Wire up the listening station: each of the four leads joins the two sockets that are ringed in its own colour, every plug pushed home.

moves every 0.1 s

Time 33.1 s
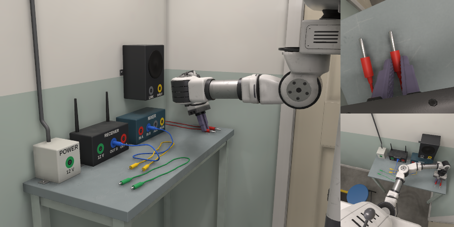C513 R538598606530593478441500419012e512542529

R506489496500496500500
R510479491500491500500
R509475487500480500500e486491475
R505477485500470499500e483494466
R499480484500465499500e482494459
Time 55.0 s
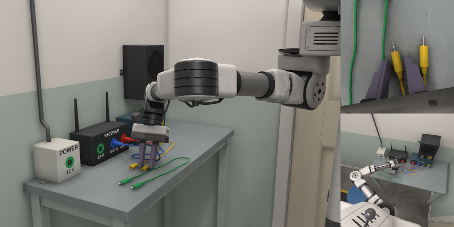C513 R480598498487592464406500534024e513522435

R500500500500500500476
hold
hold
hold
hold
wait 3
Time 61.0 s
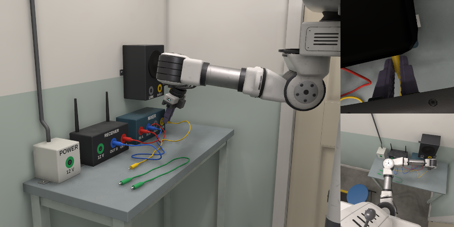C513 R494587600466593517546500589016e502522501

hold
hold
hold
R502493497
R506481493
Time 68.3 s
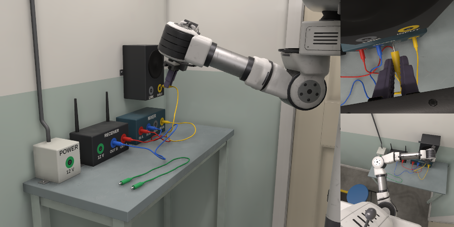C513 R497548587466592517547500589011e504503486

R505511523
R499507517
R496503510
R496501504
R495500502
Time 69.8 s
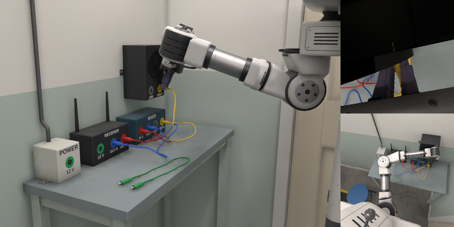C513 R493551595467593517546500589011e505505496

R498499501501501501500
hold
hold
R498499502501500501525
hold
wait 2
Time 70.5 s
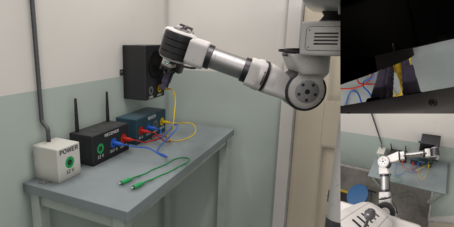C513 R492551596466592518546500589021e504505496

R500500500500500500500
hold
R501498499
R504489495
R507480487500499500500
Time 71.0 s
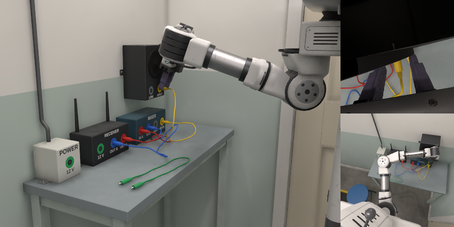C513 R493549595466592518546500589036e505504495

R506483466500495500500
R502494447500489500500e501490455
R496506437500483500500e502493448
R492514435500479500500e503499449
R490518435500477499500e506500451
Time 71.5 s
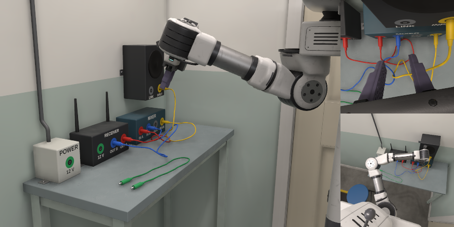C513 R493546572463592512529500596036e505501473

R489520436499476499500
R488521436499476500500
R487522437500477500500e512506455
R486522437500477499500e515506455
R486522438499476499500e516506458
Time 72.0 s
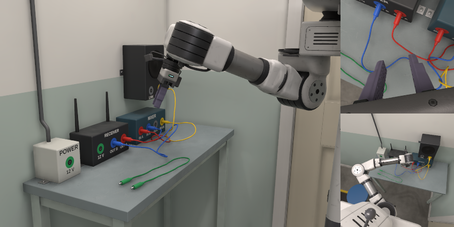C513 R486558534463593494482499598036e511503447

R486523439499476500500e517508461
R486523439499477500500e518511462
R486523439500477500500e520511464
R486524440500477500500e521510467
R485525441500477500500e520511471
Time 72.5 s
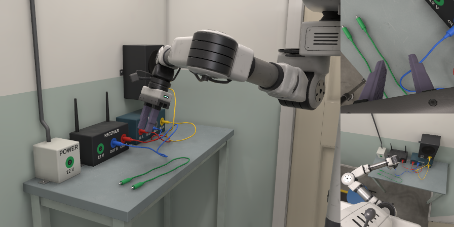C513 R478571501469593478441500581036e522509427

R485525443500478500500e519512474
R487524450500482500500e516512479
R490522461500487500500e512511485
R494514478499493500500
hold
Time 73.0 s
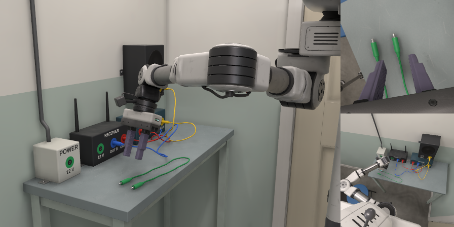C513 R472583477477593470420500561036e529515417

R500500500500500500500
hold
R500502500500500500488
R497514496
R493527491
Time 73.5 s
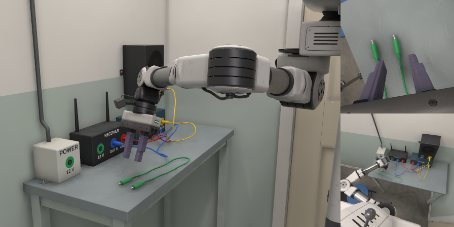C513 R472585477477593470420500560032e529516417

R492529490
R494524492
R496517494e500506499
R497512496
R498507497
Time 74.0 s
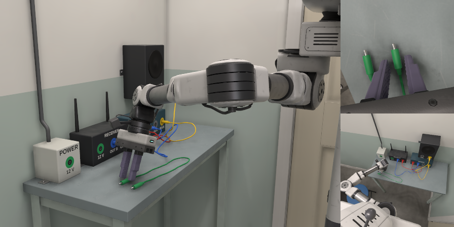C513 R469597473477593470420500560024e529522416

R499503499
hold
R500500500500501500476
hold
R500500500500500500500
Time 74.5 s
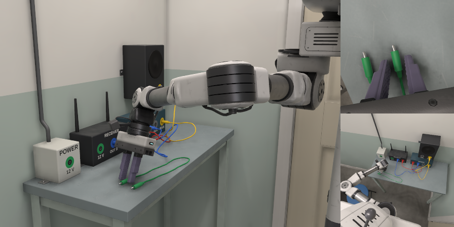C513 R468598472477593470421500561022e529523415

hold
hold
hold
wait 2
R499490501500505500500
R498480501500511500500
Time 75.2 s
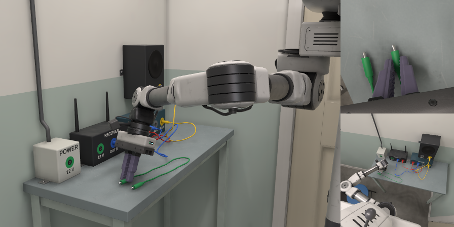C513 R468596472476593471422500563010e529522415

R496477502500518500500
R494479504500523500500e511486494
R491480505500525500500
R488482507500525500500
R486484507500525500500
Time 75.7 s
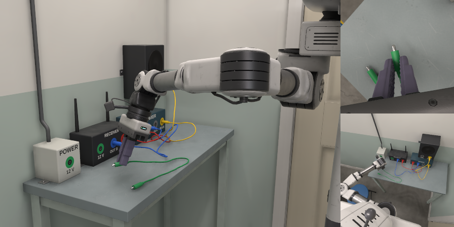C513 R464585475467593483454500589010e535516412

R484486508500525500500e504497498
R483489509500525500500e502499499
R481491510500525500500e499503500
R480495510501525500500e497506501
R480497510501525500500
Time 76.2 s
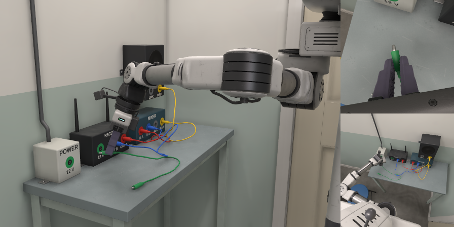C513 R455580480463593500499500600010e535517412

R480498510500525500500
R479500509500525500500
R479504506500524500500
R481506504500521500500e491513505
R488504503500513501500e494506504
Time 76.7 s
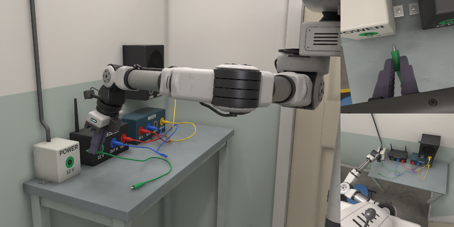C513 R444580484467593516542500591010e530524414

R496502501500505501500
R500500499
R500499499
hold
R498502497
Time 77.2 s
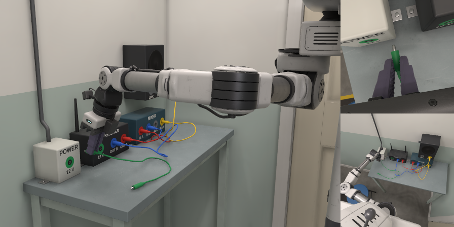C513 R442581484467593518546500589010e530524414

R492509485
R486516476
R483515480
R485509490e495504504
R490503498
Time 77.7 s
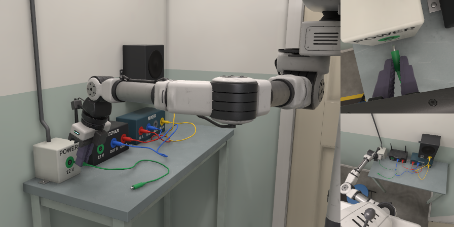C513 R436587476467593518546500589010e529529414

R493500501
R494500502
R494500503
R493500504
R491500505
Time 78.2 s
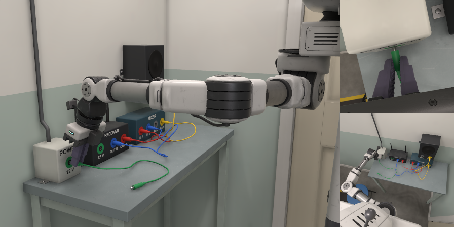C513 R433587477467593517546500589010e527529416

R489501506501500502500
R487501507
R490500505501500503500
R491500504
R495500502501500503500
